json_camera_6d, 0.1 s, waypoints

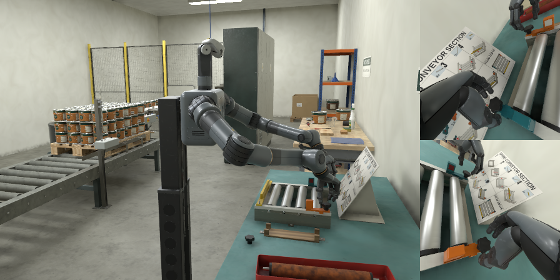R 498 252 1475, 1 98 18, 86 -10 50, 48, tips 17 14 124, 26 79 124, 6 79 124, -13 41 67. L 598 187 1800, 2 98 19, -60 -14 79, 48, tips 17 -14 124, 26 -79 125, 6 -79 125, -13 -40 66. Base. Camera 666, -1 -98 -19
{"right": {"position": [0.498, 0.252, 1.475], "rotation": [-0.505, -0.154, 0.849, 0.863, -0.097, 0.495], "gripper": 0.048, "thumb": [0.017, 0.014, 0.124], "index": [0.026, 0.079, 0.124], "middle": [0.006, 0.079, 0.124], "ring": [-0.013, 0.041, 0.067]}, "left": {"position": [0.598, 0.187, 1.800], "rotation": [-0.799, 0.127, -0.588, -0.601, -0.139, 0.787], "gripper": 0.048, "thumb": [0.017, -0.014, 0.124], "index": [0.026, -0.079, 0.125], "middle": [0.006, -0.079, 0.125], "ring": [-0.013, -0.040, 0.066]}, "base": [0.000, 0.000, 0.000]}

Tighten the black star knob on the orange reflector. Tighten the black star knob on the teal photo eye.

{"right": {"position": [0.498, 0.252, 1.476], "rotation": [-0.502, -0.152, 0.852, 0.865, -0.096, 0.492], "gripper": 0.048, "thumb": [0.017, 0.014, 0.124], "index": [0.026, 0.078, 0.124], "middle": [0.006, 0.078, 0.124], "ring": [-0.013, 0.041, 0.066]}, "left": {"position": [0.598, 0.187, 1.800], "rotation": [-0.798, 0.128, -0.589, -0.602, -0.133, 0.787], "gripper": 0.049, "thumb": [0.017, -0.014, 0.124], "index": [0.026, -0.079, 0.125], "middle": [0.006, -0.079, 0.125], "ring": [-0.013, -0.040, 0.066]}, "base": [0.000, 0.000, 0.001]}
